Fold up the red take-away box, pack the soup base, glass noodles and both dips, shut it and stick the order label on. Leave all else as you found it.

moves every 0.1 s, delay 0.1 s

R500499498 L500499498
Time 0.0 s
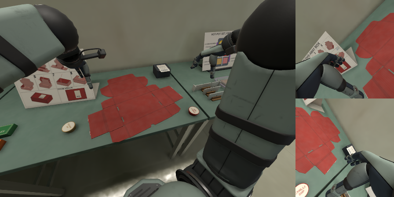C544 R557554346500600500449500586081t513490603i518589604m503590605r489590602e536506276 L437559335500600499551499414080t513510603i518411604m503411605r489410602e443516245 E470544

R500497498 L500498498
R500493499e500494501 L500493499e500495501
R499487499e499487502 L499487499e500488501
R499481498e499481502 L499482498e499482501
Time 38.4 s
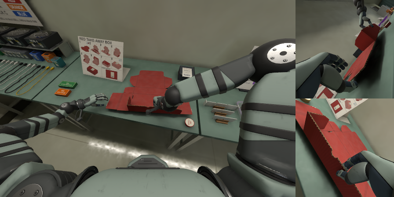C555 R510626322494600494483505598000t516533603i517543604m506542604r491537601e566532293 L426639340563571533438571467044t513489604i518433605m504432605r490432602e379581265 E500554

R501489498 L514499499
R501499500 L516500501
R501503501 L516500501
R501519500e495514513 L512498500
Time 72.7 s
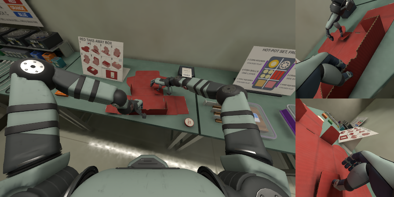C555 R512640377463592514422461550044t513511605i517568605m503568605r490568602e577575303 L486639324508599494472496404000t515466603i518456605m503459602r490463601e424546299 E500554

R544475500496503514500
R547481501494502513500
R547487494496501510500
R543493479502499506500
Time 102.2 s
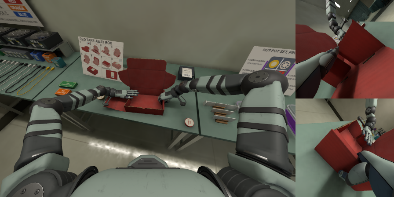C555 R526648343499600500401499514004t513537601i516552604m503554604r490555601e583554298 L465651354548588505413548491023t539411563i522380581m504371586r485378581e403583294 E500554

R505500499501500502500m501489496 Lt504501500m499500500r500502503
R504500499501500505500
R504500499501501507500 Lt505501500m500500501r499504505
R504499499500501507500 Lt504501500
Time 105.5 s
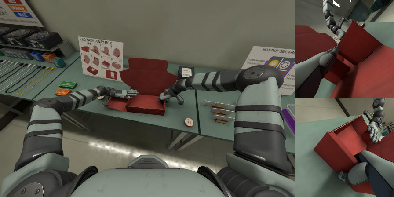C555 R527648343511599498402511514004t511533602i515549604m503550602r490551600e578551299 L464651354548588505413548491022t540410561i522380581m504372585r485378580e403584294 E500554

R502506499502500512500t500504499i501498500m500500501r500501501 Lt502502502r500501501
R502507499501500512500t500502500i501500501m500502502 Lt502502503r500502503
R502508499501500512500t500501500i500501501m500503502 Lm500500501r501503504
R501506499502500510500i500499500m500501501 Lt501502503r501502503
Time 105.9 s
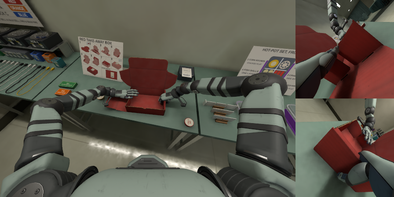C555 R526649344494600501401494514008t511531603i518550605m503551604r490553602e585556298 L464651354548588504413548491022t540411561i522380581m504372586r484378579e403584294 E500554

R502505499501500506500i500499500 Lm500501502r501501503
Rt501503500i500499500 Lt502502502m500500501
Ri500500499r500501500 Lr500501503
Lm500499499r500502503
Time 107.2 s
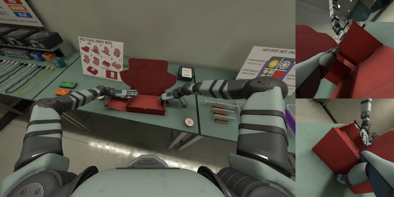C555 R526648344488599502402488514014t512527604i518552606m503553605r490554602e588559297 L465651354548588505413548491022t539411563i522380581m504372588r485378582e403583294 E500554

R502469499500500503500t500498500i500502500m500501500r500502500 Lm500498495
R502465499500500504500t500498500m500501500
R502463499500500504500t500495500i500504499m500504499r500505500 Lt503501500m499500498
R503462499501500504500t501492500i500507499m500508499r500508500 Lm499500500
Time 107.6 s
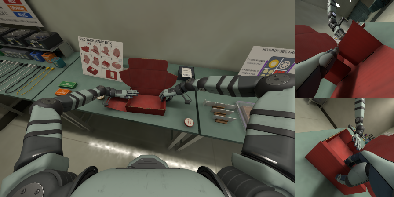C555 R527636343484599502402484514018t511525604i518556606m503556605r490556602e591552292 L464651354548588505413548491023t539411562i522380581m504371584r486378582e403583294 E500554

R502469499501500503500t501489500i500510499m500512500r500510500 Lm500502503r499502502
R501484499500500502500t501491500m500508501
Rt500495500i500503500m500502501r500503500 Lt504501501r499502503
R499500500 Lt503501501m500500501
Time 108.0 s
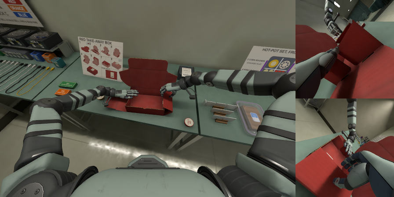C555 R527624343480598503403479514039t512515605i518565605m503567605r490566602e594547288 L464651354548588505413548491022t539411562i522380581m503372585r485379582e402583294 E500554

Lt503501501r499502503
Lt502501501m500499500
R500500500 Lt502501501
R501500500
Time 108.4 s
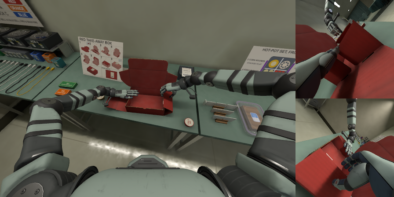C555 R527624343479598503403479514040t512513605i518565605m503565605r490566602e594547288 L464651354548588505413548491023t540411562i522380581m503371586r485377581e402583294 E500554

Lr499503503
hold
R500500500 Lr499503503
Lm500499499
R501499499i500501500m500501500
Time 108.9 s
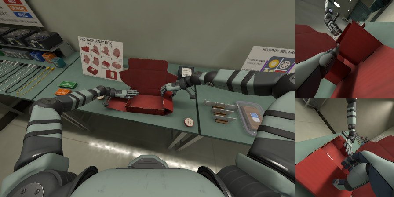C555 R528625343479598503403479514040t512513605i518565605m503565605r490566602e594547288 L464651354548588505413548491023t539411562i522380581m503371586r485379582e402583294 E500554

R505488499500500502500t500496500i500505500m500504500r500504500e507501495
R511477499501500505500t500493500i500508500m500508500r500507500 Lm500501501
R524479497502500510500t500490500i500510500m500510500r500510500
R537491496502499515500t500489500i500511500m500511500r500511500
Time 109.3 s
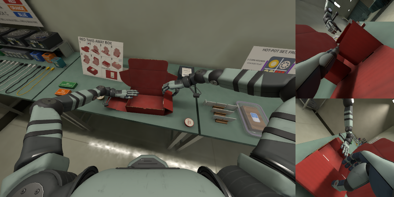C555 R531618343474597504404474513050t512508605i518571605m503571606r489571602e598547285 L464651354548588505413548491023t539411562i522380581m503370585r485379582e403583294 E500554

R542502496502499519500t500488500i500511500m500511500r500511500 Lm500500499r499501502
R538510497502499519500t501488499i500510500m500511500r500509500
R525524498502500518500t501490499m500510500r500509500 Lm500501500
R512537499502500516500i500505499 Lm500500501r500504504
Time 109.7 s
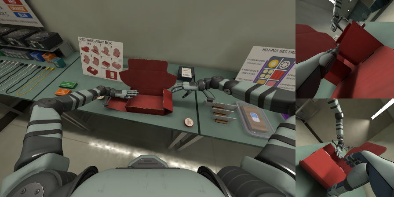C555 R544619342453588506413453511076t512495605i518584605m503583606r489583602e609558277 L464651354548588505413548491023t539411562i522380581m503371585r485377581e402583294 E500554

R504545499502500514500t500497499r500504500 Lr500505505
R499545499502500513500 Lr500504503
R489535500501500510500 Lt502501500m500500499r499501501
R478520501501501507500 Lr499501501
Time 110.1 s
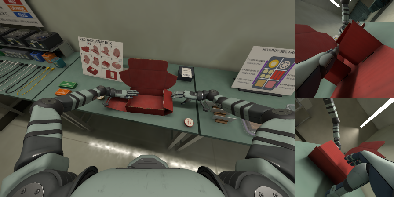C555 R547637342434574509426433510081t513489603i518589604m503590606r489590602e609579279 L464651354548588505413548491023t539411562i522380581m504371585r486380583e402583294 E500554

R470507503501501505500 Lm500501500r499502502
R468500502501500504500 Lt502500500r499502502
R474490502501500504500 Lt503501500m500499498r499500500
R481479502501500505500
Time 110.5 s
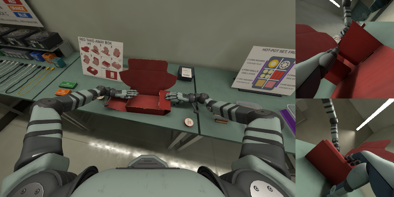C555 R535640343428569510432427509081t513489603i518589604m503590606r489590602e605587283 L464651354548588505413548491022t539411562i522380581m504373588r485380583e402583294 E500554

R482476502500500505500 Lt503501501m500498497
R479479502500500503500 Lm500498496
R475487502500500500500e495495506 Lt503501501m500498496r500500501
R475495502500500497500 Lm499498496
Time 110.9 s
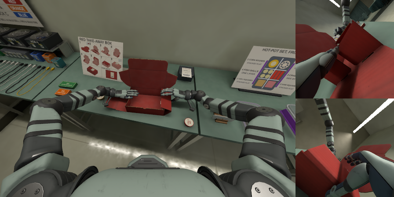C555 R527631344425565510436424509081t513489603i518589604m503590606r489590602e604584285 L464651354548588505413548491022t540411562i522380581m504372587r485379582e402583294 E500554

R483500501 Lm499498496
Rt500502501 Lt502501501m499498495r500501502
Lm500497494r499501501
Rt500503501 Lm500497493
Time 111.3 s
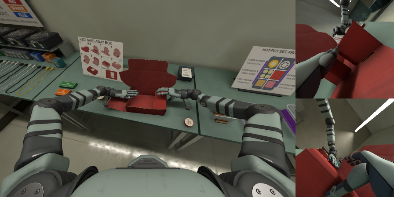C555 R522631344426567510434426509081t513488603i518589604m503590606r489590602e602583287 L464651354548588505413548491023t539411562i522380581m503371585r485376579e402583294 E500554

Rt500503501 Lm501500500r499503504
R499500500500500499500i499499501m500498500r500499500 Lm500500501r499503503
R498502500499500496500t500501500i499495501m500495499r500495500 Lm500500502
R497503500499500492500i500493501m500492500r500492500 Lm500502504
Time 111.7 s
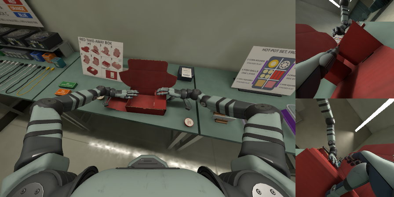C555 R522631345427568510433427509081t513489603i518588605m503589606r489589602e602583287 L464651354548588506413548491023t539411562i522380581m504369583r485378582e402583294 E500554

R497504500499500489500i500491500m500490500r500490500 Lm500502503r499502502
R497505500499500489500i500490500m500489500r500490500
R498505500498500489500i500490500m500489500r500489500
R498505499498500489500t500511503i500499501m500501500r500496500
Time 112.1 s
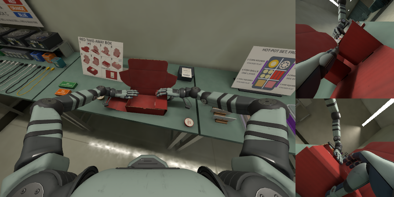C555 R521633345438578509423437510075t513488603i517576605m503576605r489577602e601576288 L464651354548588505413548491023t539411562i522380581m504371586r485378582e403583294 E500554

R498504500499500489500t500515503i500501500m500504500
R499504500499500489500t500517502i500499500m500502500r500501500
R499504500499500489500i500497500m500498500r500498500
R499504500498500489500
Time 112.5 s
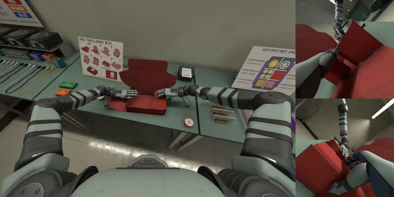C555 R521636345452587507414451512062t513501605i518574606m503577605r489574602e599569290 L464651354548588505413548491023t539411562i522380581m504371585r485378582e402583294 E500554

R498504499498500489500t500506500i500497500m500498500r500496500
R499504499499500489500i500496500m500498500
R500504499499500489500t500505500i500496500m500497500r500497500
R500505500498500489500t501505500i500496500m500497500r500497500 Lr499502503
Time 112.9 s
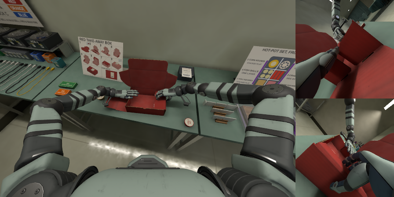C555 R522638344466594505407466512055t512505605i517572606m503574605r489570602e595563292 L464651354548588505413548491022t539411562i522380581m504371585r485378582e403583294 E500554

R499509500498500489500t501505500i500495500m500497500r500497500
R499513500499500490500t500505500i500495500m500497500r500497500
R499515500499500490500t500505500i500495500m500496500r500496500 Lr500502502
R498513500499500491500t500506499i500496499m500496499r500496500
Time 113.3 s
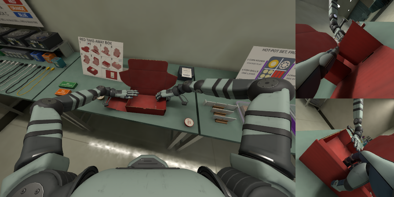C555 R522642344481598503403481513047t513509605i517567606m503570605r489567602e590559295 L464651354548588505413548491023t539411562i522380581m504371585r485378581e403583294 E500554

R498508500499500494500t500507499i500495499m500495499r500496500
Rt500509499i500495499m500495499r500496500 Lr499503503
Rt500510499i500495500m500496500r500496500
Rt500508499m500497500r500496500
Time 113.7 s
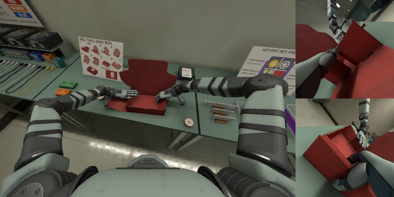C555 R522645345488599502402488513039t513512604i517562605m503564604r489562602e586558297 L464651354548588505413548491022t539411562i522380581m504371585r485379582e403583294 E500554

Rt500505500i500498500 Lr500502502
Rt500503500i501500500m500500501r500499499 Lr500502502
Rt500504500r500499499 Lr500501501
R498502500500500499500t501517497i500493498m500497499r500498499
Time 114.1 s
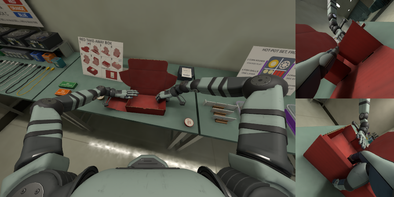C555 R522645344488599502402488513037t512513604i518561605m503563605r489560602e586557297 L464651354548588505413548491022t539411562i522380581m504371585r485380583e403583294 E500554

R498504500500500497500
R497505500500500496500t502520496i499490498m500494499
R496505500499500496500t501517496i499491498m500495499r500499500
R498504500499500496500t501515496i500490498m500495499r500499500 Lr500501502
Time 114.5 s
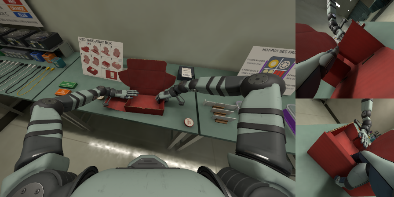C555 R522646345493600501401493513021t513523603i518555604m503558604r489558601e584557298 L464651354548588505413548491023t540411562i522380581m504371585r485379582e402584294 E500554

R501503499t501514496i500491498m500495499r500498500
R502502499500500499500t501513497i500492498m500495500
R503501499500500499500t501513496i499492498m500496500r500498500
R502501499t501513496i499492498m500496500r500498500 Lt502501501
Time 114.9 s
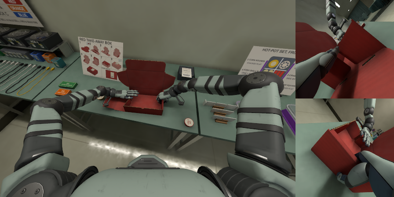C555 R523647345496600501401496514007t513531601i518548603m503552603r489556601e583556299 L464652354548588505413548491023t540411562i522380581m504371585r485378582e402584294 E500554

R503502499500499499500t501513495i500489496m500495499r500498500e502504500
R504502499t501514495i500486495m500495499r500498500
R505503499499500498500t501515494i500485494m500493498r500498500
R506503499t501516493i499483493m500492497r500498500
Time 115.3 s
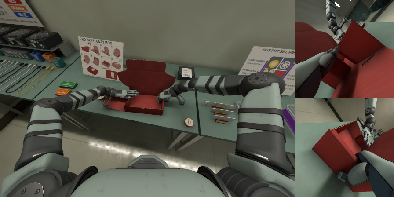C555 R524647344497600501401497513004t513533601i518550604m503551604r489554601e584556298 L465651354548588505413548491023t540411562i522380581m504371585r485378582e403583294 E500554

R507504498t501517493i498482492m501491496r500497500
R507503498500500501500t501518492
R506503498500500503500t500520491i493483492r500497499
R505502498501500506500t500522489r500497499
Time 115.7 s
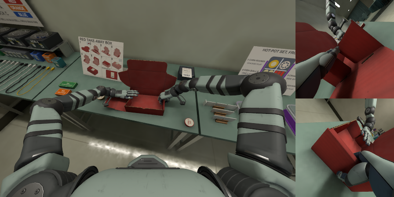C555 R525647345497600501401497513004t515532602i524548604m504549604r489551601e584556298 L465651354548588505413548491023t540411563i522380581m504371585r486378582e403583294 E500554

R505502498501500507500i492482492m500492496
R504502498500500507500t501523488i492481491m500491496 Lr499502502
R504501499500500507500t501523488i493480490m500490495r501497499
R504501500501500507500t502523488i497478489r501496499 Lr499502502
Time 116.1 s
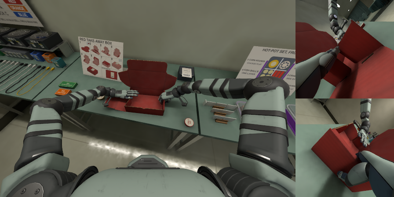C555 R526647344488599502402488513003t513533602i518549605m504550604r489551601e588559297 L464651354548588505413548491023t541411563i522380581m504371585r485379582e403583294 E500554

R503501500501500507500
R503500499501500505500t503524487i498477488m500488494
Rt503525486i498477487r500495498
hold
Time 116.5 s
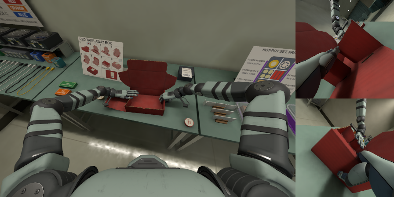C555 R526647344480598503403480513003t513534602i518549605m504550604r490551602e591562295 L464652354548588505413548491023t541411563i522380581m504371585r485379582e403583294 E500554

hold
R501501500499500496500 Lr499501502
R500501500499500491500
R500502500499501489500t504525487m501488493r501494498
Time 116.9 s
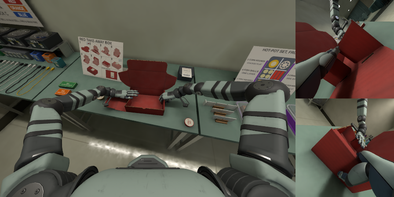C555 R526647344482598502402482512003t513534602i518549605m503550604r489551602e591561295 L464651354548588505413548491023t541411563i522380581m504371585r485378581e403583294 E500554

R500503500498501489500 Lr499503504
R500503500498500489500 Lt501500500r500504505
R500504500498500488500 Lr500505505
R500505500498501488500 Lt501500499
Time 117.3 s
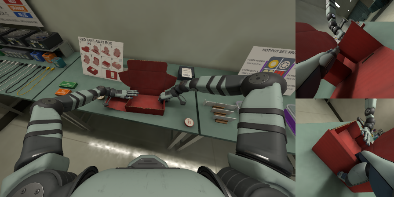C555 R526647344499600500401499513003t513532602i518548604m505548603r490549601e584556298 L464651354548588506413548492023t541411563i522380581m504371585r485378582e403583294 E500554

R500505500498501489500t503527485i498479489r501497499 Lt502500499
R502505500499500493500 Lt503501500r500500499
Lt504501500
R503505499 Lt504502500
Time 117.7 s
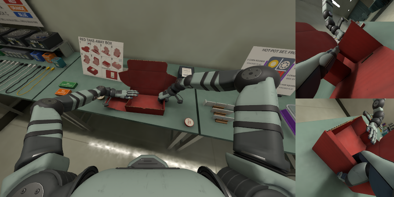C555 R525647345512599499401512513004t513531603i518547604m505547603r490548601e578552300 L465652354548588505413548491023t542411562i522380581m504371585r485380583e403584295 E500554

Lt505502501r500501502
Lt505503501r500501501
Lt504502501r500502502
Rt503526486i498484492m499491495 Lt504502501r500501502
R503507499500501504500t502519492i498488495m499493497r500499500 Lt504502501
R503508499501501509500t501511496i498492497m499496498r499500500
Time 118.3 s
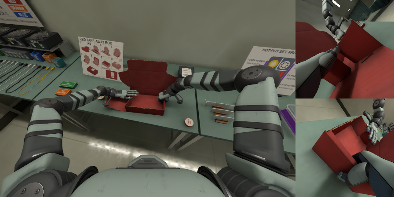C555 R525647345512599499401512513004t513531603i519547604m505547603r490548601e577552300 L465652354548588505413548491023t542411562i522380581m504371585r485379582e403584294 E500554

R504509499501500512500t500506499i499496499m499498499r499501501 Lt503502501r499501501
R503511500501500512500t500503499i500498499m500499499 Lr499501501
R503510500501500512500t500502500i500499500m500500501 Lt503501502
R502507499501500511500t500501500i500499500m500501501 Lt504502502
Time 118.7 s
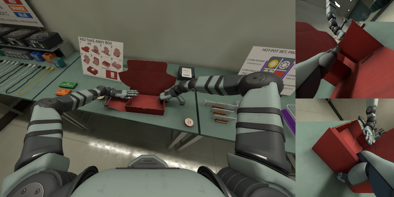C555 R525649345497600501401497513006t513530603i517547604m504548602r489549602e584557299 L465651354548588505413548491024t542412562i522380581m504371585r485378581e403584295 E500554

R502505499501500507500t500501500m500502502 Lt500501502r499502502
Rt500501499i500499500m500502501 Lt499501501
Rt500502499i500501500m500502501
Lt500501502
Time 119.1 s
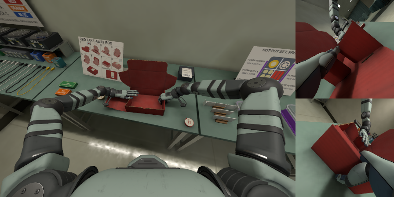C555 R525650345488599502402488512011t512526604i518548605m504550604r489549602e587561298 L465651354548588505413548491023t542411562i522380581m504371585r485378582e403584294 E500554

Rt500502500 Lt502502502r500501502
Lt501501502
hold
Lr500501502
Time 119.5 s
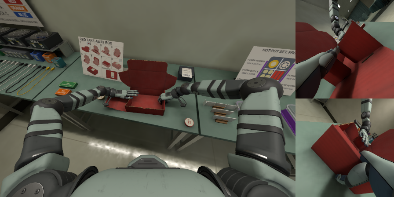C555 R525650345488599502402487512013t512525604i518549605m504551605r489550602e587561298 L465651354548588505413548491024t541412563i522380581m504371585r485377581e403584294 E500554

Rt500501499 Lr500502503
R504504498t500501500 Lt501501500
R504497498
R504489498t500500501i500501500r500501500 Lt501500500r500502502
